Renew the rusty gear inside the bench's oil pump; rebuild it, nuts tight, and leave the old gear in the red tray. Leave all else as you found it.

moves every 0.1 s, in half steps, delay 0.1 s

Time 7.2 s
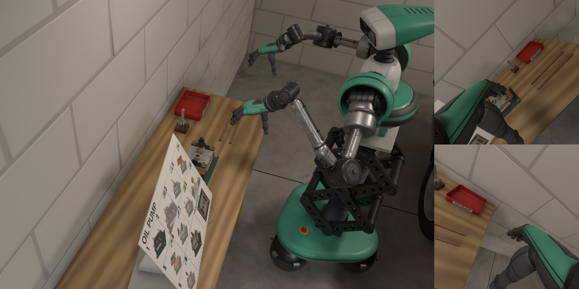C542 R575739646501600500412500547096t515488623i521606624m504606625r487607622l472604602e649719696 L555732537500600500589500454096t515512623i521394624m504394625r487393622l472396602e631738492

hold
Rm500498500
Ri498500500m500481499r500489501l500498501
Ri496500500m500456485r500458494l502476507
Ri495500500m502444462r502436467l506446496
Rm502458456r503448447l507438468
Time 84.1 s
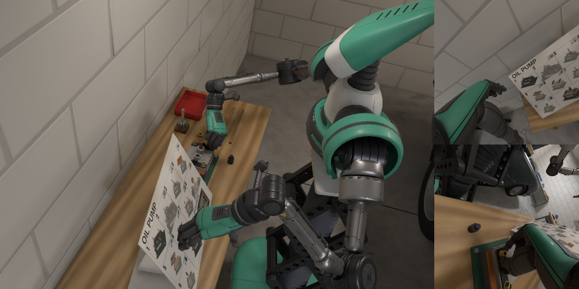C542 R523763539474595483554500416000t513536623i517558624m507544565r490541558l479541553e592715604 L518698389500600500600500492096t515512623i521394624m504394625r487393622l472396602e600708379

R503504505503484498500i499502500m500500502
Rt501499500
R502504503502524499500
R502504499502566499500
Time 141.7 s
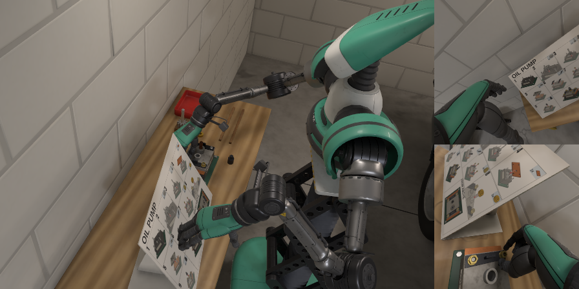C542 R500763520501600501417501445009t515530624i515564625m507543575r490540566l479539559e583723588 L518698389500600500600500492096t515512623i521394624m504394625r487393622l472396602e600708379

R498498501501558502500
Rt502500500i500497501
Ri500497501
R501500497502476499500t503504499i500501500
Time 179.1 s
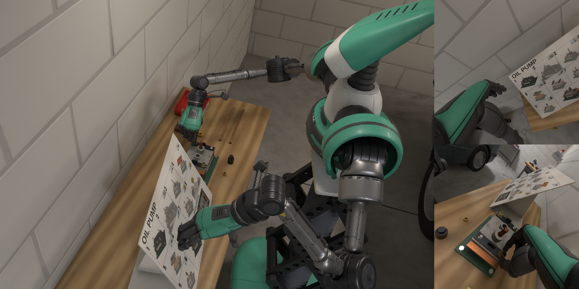C542 R507763544501600502475502403004t515532624i516559624m506543566r491540559l479540554e583711601 L518698389500600500600500492096t515512623i521394624m504394625r487393622l472396602e600708379

R503500501498610501500i500499500e560518523
R501500502499606503500t500499501i499505502m500500506r500500505l500499504e549536499
R498498501499576503500t501504499i500499500m500500508r499500507l500499505
R498498501501536502500t501511497i501493498m500500504r499501503l500500502
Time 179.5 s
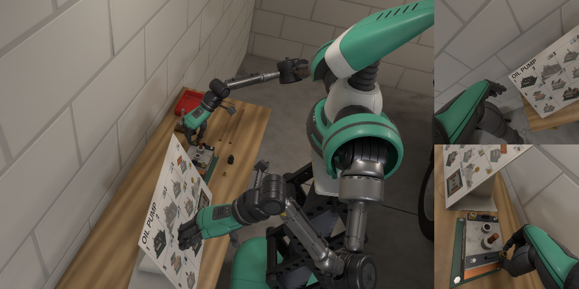C542 R507763545500600500416501446005t515532624i516562625m507543569r491540561l479540556e595715606 L518698389500600500600500492096t515512623i521394624m504394625r487393622l472396602e600708379

Rt502519494i503483494m500501498r499501498l500501498
R500500500500498500500t502519493i502485494m500500497r500500497
R499500498500468500500i502487495m500500497r500500497l501501498
R499502498502428499500t502517494m500500497r500501497l501501498
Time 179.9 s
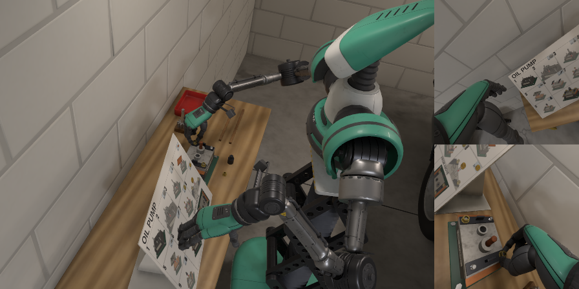C542 R507763545500600500413500451001t515535624i516557624m507544569r490540561l478540555e597716605 L518698389500600500600500492096t515512623i521394624m504394625r487393622l472396602e600708379

R498500497502400499500t501512496i501492497m500500497r500501497l500501498
R498500497500392500500t502514495i502490496m500500497r500501497l500500498
R501500497498390501500t502517494i502488495m500500497l500500498
R501500497498390501500t502516495i502488496
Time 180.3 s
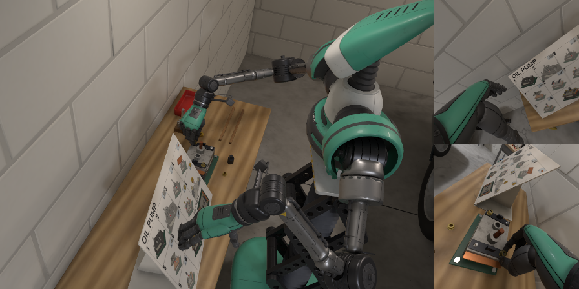C542 R507763544500600501462501407001t515535624i516558624m507544566r490541558l478541553e589713604 L518698389500600500600500492096t515512623i521394624m504394625r487393622l472396602e600708379

R502500496499418498500t500507498i500494498m500500499
R501500497499458498500t500499500i499500500m500500502r500500501l500500501
R501500497t500499500i500501500
R502500499
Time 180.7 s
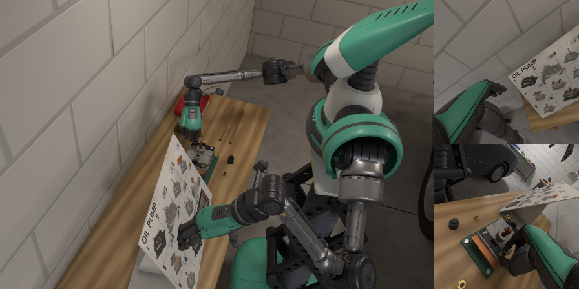C542 R507763544500600500509500400003t516533624i516558624m507544565r490542558l478541552e579712597 L518698389500600500600500492096t515512623i521394624m504394625r487393622l472396602e600708379

R502500499502532499500t499500500i500501500
R500502500502574499500
R499502503500604500500t500502499i500499500
R501500504501612502500t500502499
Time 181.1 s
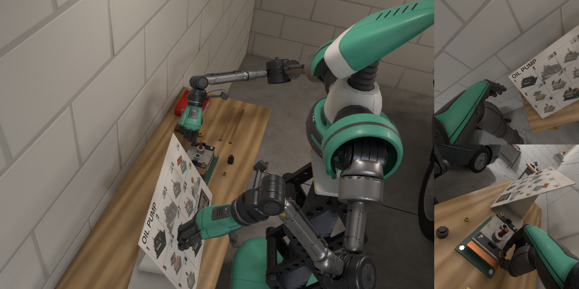C542 R507763544501600501476501403005t515532624i516559624m507544566r490542558l478541553e583712600 L518698389500600500600500492096t515512623i521394624m504394625r487393622l472396602e600708379

R502500503500610500500
R501498502498608501500t501500500i499503501m500500503r500499502l501499502
R500498500499580503500t501506499i500497499m499500507r500499507l501498506
R500498500499540503500t502513497i502490497m500500503r500499504l501499503
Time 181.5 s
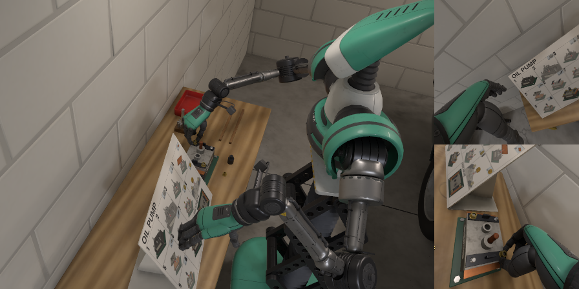C542 R507763544501600500416501445005t515532624i516561625m507543568r490541559l479541554e594714607 L518698389500600500600500492096t515512623i521394624m504394625r487393622l472396602e600708379

R498500501t502518494i503484494m500501498r500501499l500500499
R498500501500500500500t502515495i502487495m500500497r500500497
R499500498502472499500t502512496i501490496m500500497r500500497
R501500497502432499500t503510497i501492497m500500497r500501497l500501498
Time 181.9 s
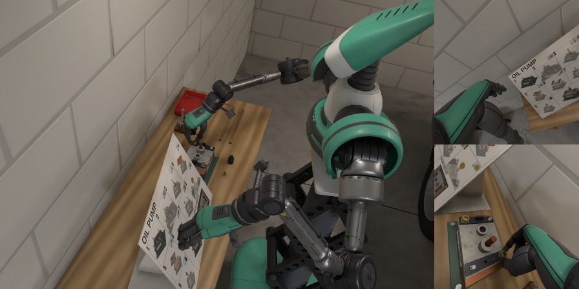C542 R507763545500600500412500452002t513534623i516559624m506544568r490541560l479540555e596715606 L518698389500600500600500492096t515512623i521394624m504394625r487393622l472396602e600708379

R501500497500402500500t502505499i501496499r500501497l500501498
R501500497498392501500m500500497l500501498
R499500496500388500500t501505498i501496499m500500497r500501498l500501498
R499500496500388500500t500507498i501494498m500501498
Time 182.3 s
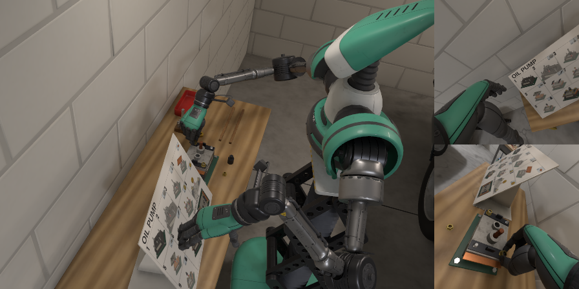C542 R507763544500600501461501408000t516536623i516558624m507544565r490542557l478541552e589711605 L518698389500600500600500492096t515512623i521394624m504394625r487393622l472396602e600708379

R502498496500414500500t500504499i500497499m500501500r500501500l501500500
R501498497500456500500t500501500i499500500m500500502r500499501l500499501
R502500499500486500500t500501500i500501500r500499501
Rt499501499i500502500
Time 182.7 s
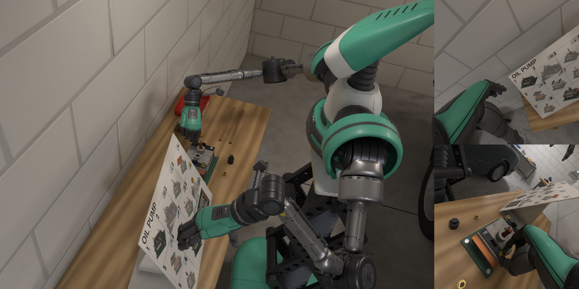C542 R507763544500600501509501400003t516534624i516558624m507544565r490542557l479541552e578711598 L518698389500600500600500492096t515512623i521394624m504394625r487393622l472396602e600708379

Ri500501500
hold
Rt500502499
Ri500499500
Rt500503500
R500500500500528500500t500504500
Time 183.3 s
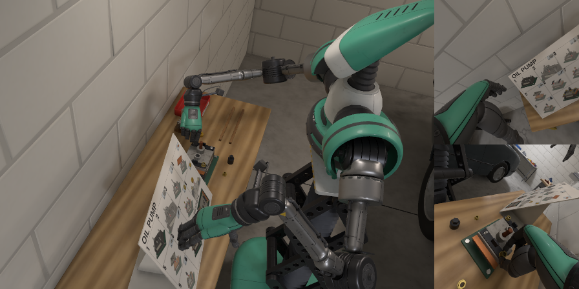C542 R507763544500600501509501400005t515532623i516559624m507544565r490542557l478541552e578711597 L518698389500600500600500492096t515512623i521394624m504394625r487393622l472396602e600708379

R497500499500570500500
R498502501500600500500t500505499
R499500503500610500500
R501500502500610500500t501505498e560514526
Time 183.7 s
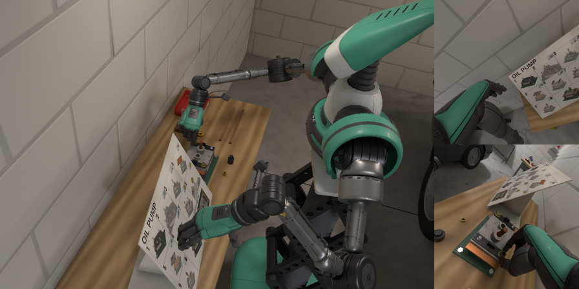C542 R507763544501600502469502405004t515533624i516559624m507544565r490541557l478541552e586712603 L518698389500600500600500492096t515512623i521394624m504394625r487393622l472396602e600708379

R502500499498608501500t502504498e553532504
R502498499498586501500t502504499m500499508r500499508l501498507
R500498500499546503500t503509498i501494498m500499506r500499506l501499505
Rt504516496i502487496m500500502r500500502l500500501
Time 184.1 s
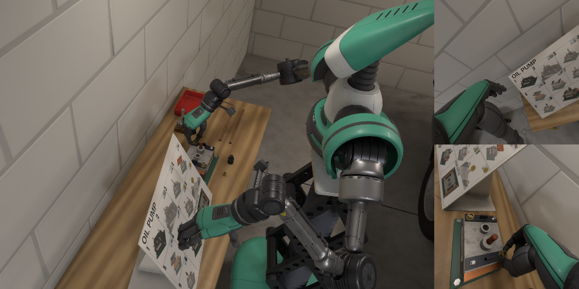C542 R507763545501600500414501448002t513534623i516560624m507544567r490541559l479540554e596716606 L518698389500600500600500492096t515512623i521394624m504394625r487393622l472396602e600708379

R499500498500500500500t504519494i502485494m500500497r500500497l500500498
R501500497502476499500i502485494l500500498
R499500496502436499500t505519493i503484494m500500497r500500497l501501498
R499502496502404499500t505518494m500500497l501501498
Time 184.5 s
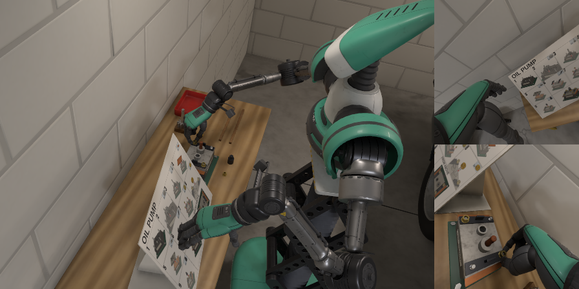C542 R507763545500600501414500449000t512536623i516559624m507543568r490540560l479539555e596716606 L518698389500600500600500492096t515512623i521394624m504394625r487393622l472396602e600708379

R500500493499390498500m500500497r500501497l500501498
R506500491499388498500t506514495i503483493m500500497l500500498
R508498490499386498500t505514495i503484494l500501498
R509500492499408498500t504513495i502487495m500500499l500500499
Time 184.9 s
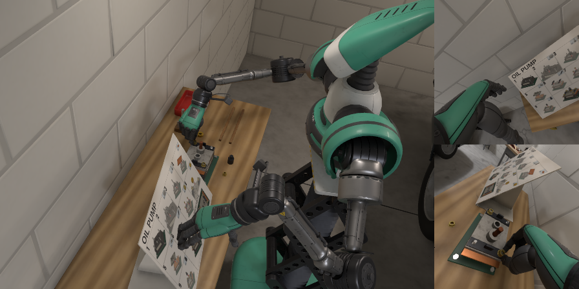C542 R506763545500600501467501406000t512540623i516557624m507543565r490541558l479541553e586713603 L517698389500600500600500492096t515512623i521394624m504394625r487393622l472396602e600708379

R508500495499450498500t503503498i500495498m499500504r500499503l500499503
R507500500499482498500t504493501i498505501m499500506r500499508l501498506
Rt505489503i499509502l500499505
R507500503500522500500t506490503i499509502m500500506l500499505
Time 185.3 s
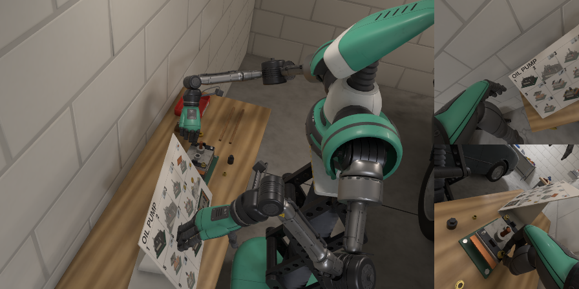C542 R506763543500600501508501400000t510539622i516556624m506543567r491540560l479540554e578712596 L517698389500600500600500492096t515512623i521394624m504394625r487393622l472396602e600708379

R502502503502566499500t505491502i499505501m500500502r500500502l500500503
R499500503500598500500t503496500m500500504
R499498503500610500500t501499500
R502498503500610500500t499502500
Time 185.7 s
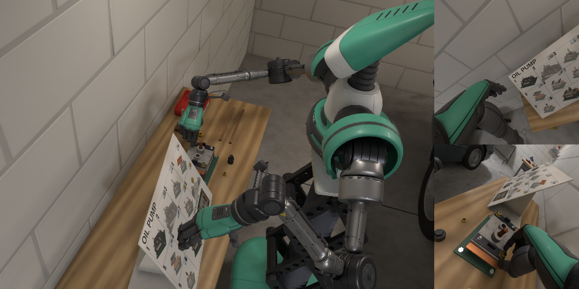C542 R507763544501600501470502405011t516528625i515564626m506543572r491540565l479539559e586713602 L518698389500600500600500492096t515512623i521394624m504394625r487393622l472396602e600708379

R501498502499608503500
R500498500499586503500t499506500i501494500
R498498501498548501500t500506500
R498500501t500504500i500496500
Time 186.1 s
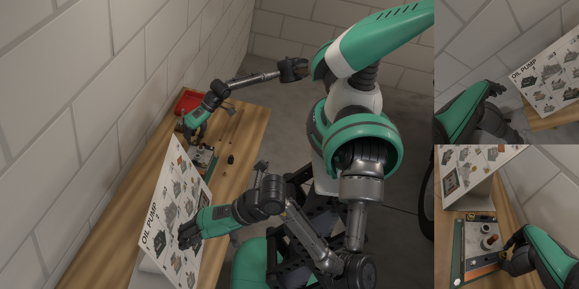C542 R507763544500600501415501447008t515530625i515563626m506543574r491540565l479539559e595714607 L518698389500600500600500492096t515512623i521394624m504394625r487393622l472396602e600708379

Rt501508498i501494498m500500499l500500499
R500502500502478499500t501508497m500500497r499500498l500500498
R499502498502440499500t500510497i501493498
R501502497500408500500t501510497i502491497m500500497r500500497l500500497
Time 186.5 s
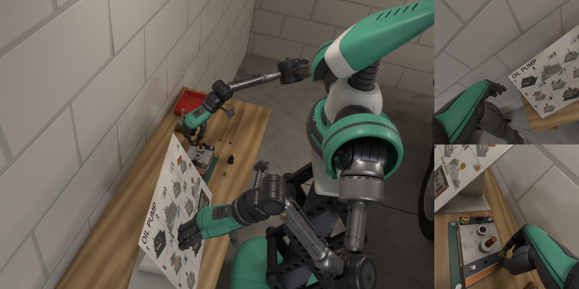C542 R507763545501600501414501449002t515534625i516559625m506543573r490540565l479539559e595714606 L518698389500600500600500492096t515512623i521394624m504394625r487393622l472396602e600708379

R501500497500392500500t501510497m500500497r500500497
R499500496498388501500t501510497i502490497m500500497l500500498
R499500496497388499500t500511497i501490497m500500497r500501497l500501498
R501500497497408499500t500506498i500494498m500500499r500500499l500500499
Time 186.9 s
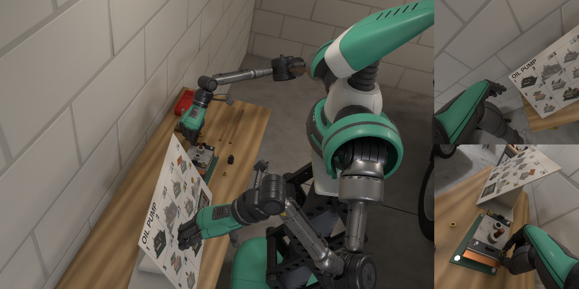C542 R507763544501600501466502406000t516536624i517557625m506544569r490540562l479539556e586711604 L518698389500600500600500492096t515512623i521394624m504394625r487393622l472396602e600708379

R501500497500448500500t500501500i500500499m500500501r500500501l500500501
Rt500500499i500501500m500500502
R502500499502496499500t500500499i500502500
R500500500500518500500t500500499i500503500
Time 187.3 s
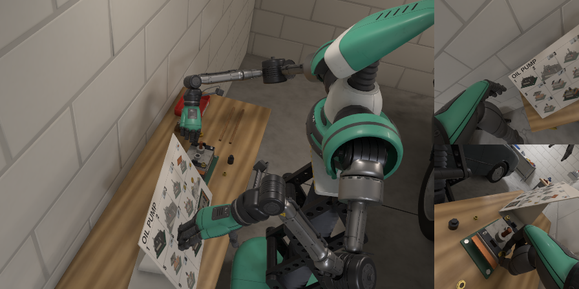C542 R507763544501600500508500400003t516533625i516558625m506544569r490540562l478539556e578711597 L518698389500600500600500492096t515512623i521394624m504394625r487393622l472396602e600708379

R498502501501562502500t500500499i500503500
R499502503501598502500
R502498503500610500500
R502498503500610500500t500501500
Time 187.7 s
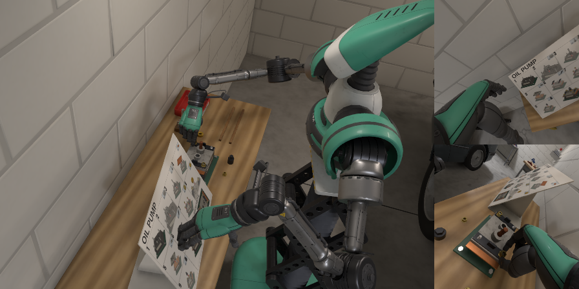C542 R507763544501600502472502404006t515532624i516561625m506544570r490540562l478539556e585712602 L518698389500600500600500492096t515512623i521394624m504394625r487393622l472396602e600708379

R501498502498608501500
R500498500499592503500t500498501i500498501m500500504r500500504l500500504
R498498501499554503500
Rt500499500
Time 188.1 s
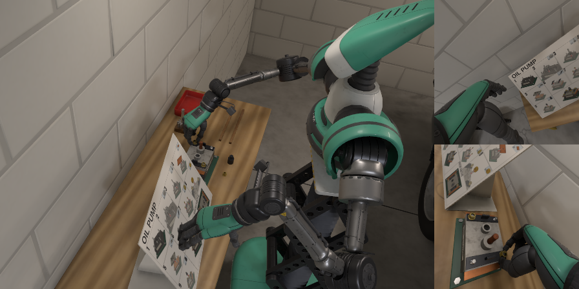C542 R507763545501600501416501446006t515531624i516561625m506544571r490540563l478539557e595713607 L518698389500600500600500492096t515512623i521394624m504394625r487393622l472396602e600708379

Rt501509499i501494498l501500500
R500500500500482500500t502517496i502487495m500500497r500500497l501500497
R502500499502444499500t502520494i503484493
R501502497502410499500t501517494i502485494m500500497r500500497e471486495
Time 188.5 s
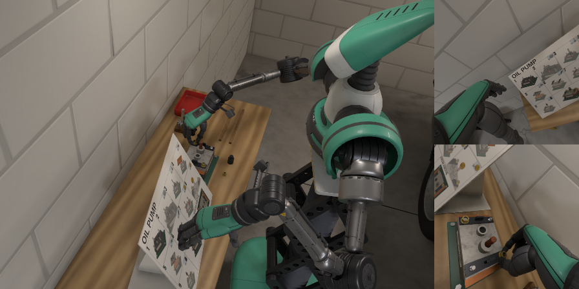C542 R507763545500600501413501450003t515533624i516558625m506544573r490540565l479539559e595713607 L518698389500600500600500492096t515512623i521394624m504394625r487393622l472396602e600708379

R499502496500392500500i502482493m500500497r500500497l501500498
R501500494497388499500t501513496i502484494m500500497l501500498
R501500494497388499500t502515495i503484494m500500497r500500497l500500498
R501500497500404500500t501510497i502491497m500500499r500500499
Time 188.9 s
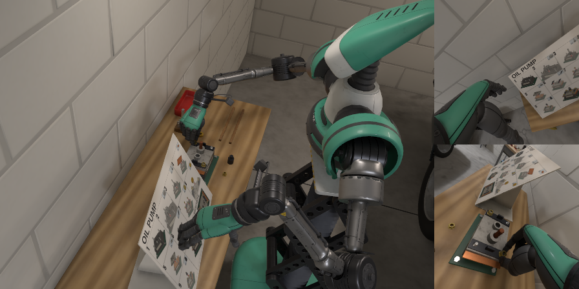C542 R507763544501600501464501407001t515534624i516557625m506544569r490540561l479540556e587711604 L518698389500600500600500492096t515512623i521394624m504394625r487393622l472396602e600708379

R501500497500444500500t500502499i499499499m500500501r500500501l500500501
R502500499500480500500t500499500i499501500m500500502
R502500499500496500500i499502500
R500500500t500499500i500503500
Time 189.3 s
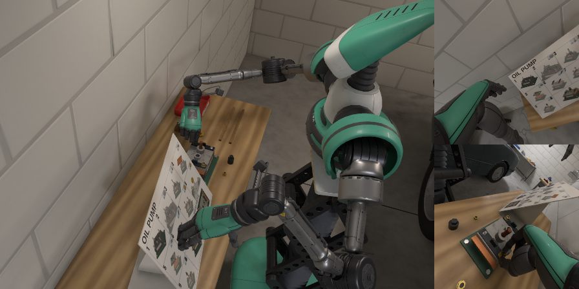C542 R507763544501600501508500400004t515532624i516558625m506544569r490540561l479539556e578710597 L518698389500600500600500492096t515512623i521394624m504394625r487393622l472396602e600708379

hold
hold
Rt500499499
hold
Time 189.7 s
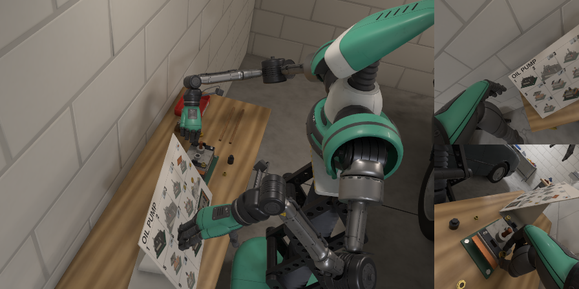C542 R507763544501600501509501400006t515531624i516560625m506544570r490540562l479540556e578711597 L518698389500600500600500492096t515512623i521394624m504394625r487393622l472396602e600708379

R501500502500514500500
R499500503500548500500
R501500504500580500500t500501500i499502500m500500501r500500501l500500501
R502498503500594500500t500500501m500500502r500500502l500500502
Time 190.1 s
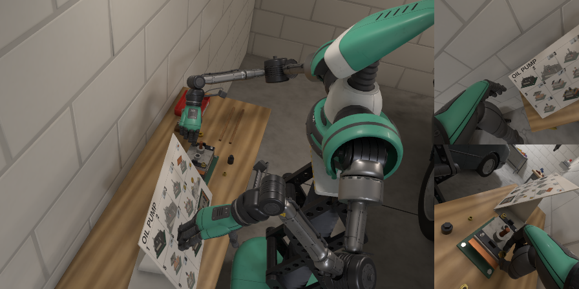C542 R507763544501600501487501401007t515530623i516560625m506544570r490540562l479540556e581711599 L518698389500600500600500492096t515512623i521394624m504394625r487393622l472396602e600708379

R502498503501596502500i499503501m500500502
R501498502500596500500m500500502r500500502l500500502
R500500500498582501500t500503500i500498500m500500503r500500503l500500502
R499500498498548501500t500505500i500495500
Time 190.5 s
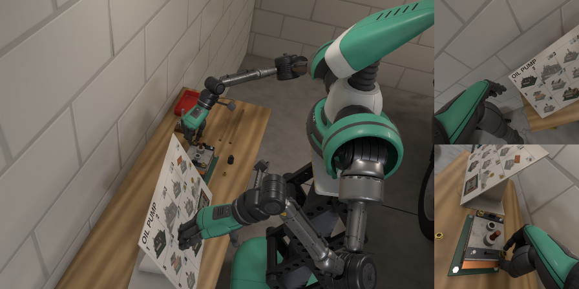C542 R507763545501600501429501430009t515530624i515563626m506544572r490540564l479539558e592711607 L518698389500600500600500492096t515512623i521394624m504394625r487393622l472396602e600708379

hold
R500500500500500500500t500501500i500499500
R500500500500484500500t501507498i501495498m500500499r500501499l500500499
R500500500500452500500m500500497r500500497l500500498
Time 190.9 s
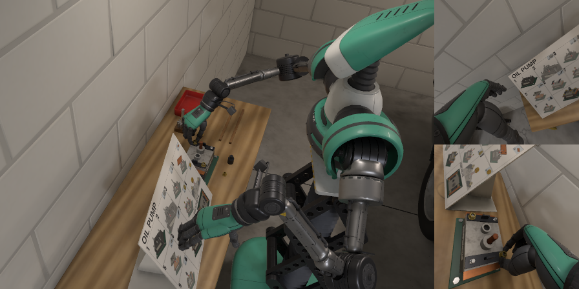C542 R507763544500600501421501439005t515532625i516560626m506544574r490540566l479539559e594712608 L518698389500600500600500492096t515512623i521394624m504394625r487393622l472396602e600708379

R499500498500422500500t501508498i501493498
R498500497500408500500t500508498m500500497r500500497l501500498
R501500497500406500500t500509498i501493498m500500497l501500498
R501500497500404500500t500510497i501492498m500500497r500501498l500501498
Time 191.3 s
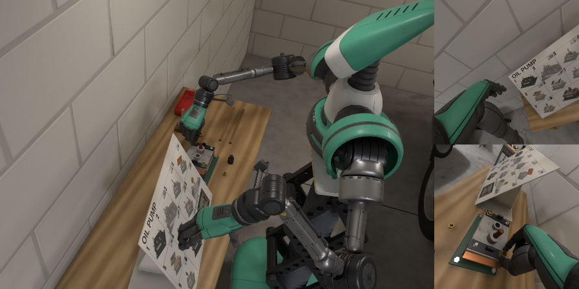C542 R507763544500600501462501407003t515533624i516558625m507544571r490540563l479539557e588710606 L518698389500600500600500492096t515512623i521394624m504394625r487393622l472396602e600708379

R501500497500418500500t500506498i501495498m500500499r500500499l500500499
R501500497500452500500t500501500i500499500m500500501r500500501l500500501
R502500499500482500500t500499500i500501500m500500502
Rt500499500i500502500
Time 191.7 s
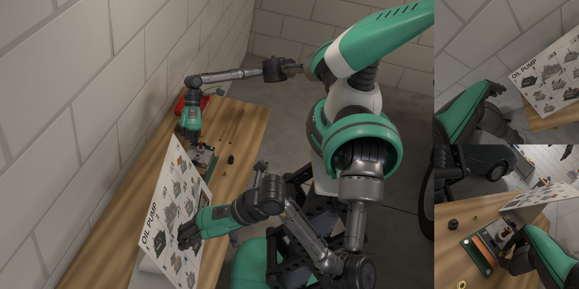C542 R507763544500600500508500400004t515532625i516558625m507544570r491540562l479540556e578710598 L518698389500600500600500492096t515512623i521394624m504394625r487393622l472396602e600708379

R501500502502516499500t500498500i500503500
R499502503502556499500
R498502504500592500500
R501500504500608500500i499502500
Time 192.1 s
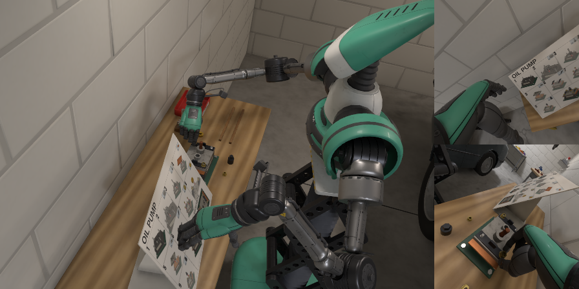C542 R507763544501600501484502401007t515530625i516560625m507544571r491540563l479540557e581710600 L518698389500600500600500492096t515512623i521394624m504394625r487393622l472396602e600708379

R501498502498608501500
R501498502499606503500m500500501r500500501l500500501e552518514
R500498500499596503500t500505500i500498501m500499503r500500503l500499503
R500498500499560503500t500506500i500497501
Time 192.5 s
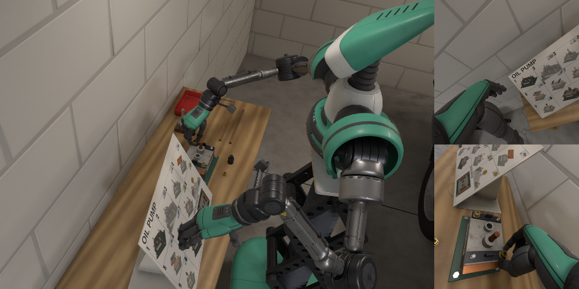C542 R507763545501600501421501438008t515530625i515562625m507544572r491540564l479540558e593712607 L518697389500600500600500492096t515512623i521394624m504394625r487393622l472396602e600708379

Rt500503499i500499500
R498500501t501509497i501494497m500500499r499500500l500500499
R498502501502490499500m500500497r499500497l501500498
R499502498501452497500t501510498i501494498r500500497l501500497
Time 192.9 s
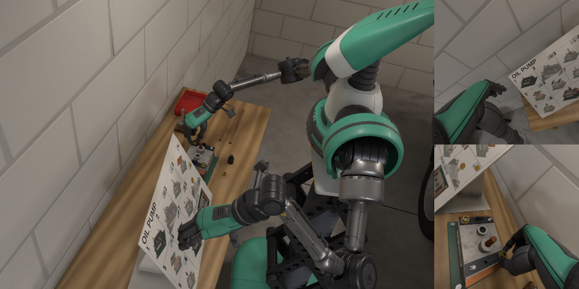C542 R507763545500600501412500453003t515533624i516558625m507543573r490540566l479539559e596714607 L518698389500600500600500492096t515512623i521394624m504394625r487393622l472396602e600708379

R499500498502416499500m500500497r500500497
R499500498500396500500i501494499r500501498l500501498
R498500497498390501500t500510497i501492498m500500498r500501498
R499500496497388499500t500510497i501490497m500500498r500501498l500501498
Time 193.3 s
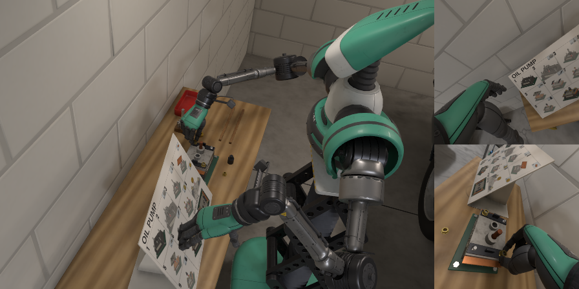C542 R507763545500600502452502412001t516535625i516559625m507544570r490541562l479539556e591711606 L518698389500600500600500492096t515512623i521394624m504394625r487393622l472396602e600708379

R501500494499398498500t500508498i501493498l500500499
R501500497500434500500t500502499i500498499m500500501r500500501l500499500
R501500497500472500500t500499500i500501500
Rt500499500i500503500l500500501
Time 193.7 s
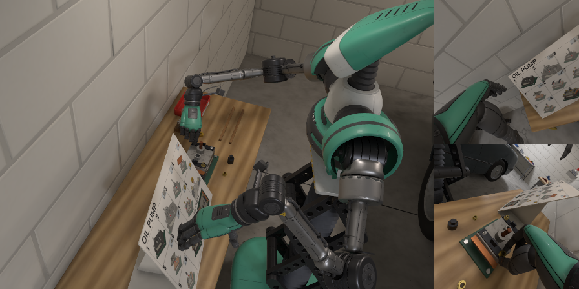C542 R507763544500600501508501400003t516533625i516558625m507544569r490541561l479539555e579710598 L518698389500600500600500492096t515512623i521394624m504394625r487393622l472396602e600708379

R502500499500510500500t500499500i500503500
R501502502502548499500t500499500i500504500
R499502503502588499500t500498499i500502500
R501502504500608500500
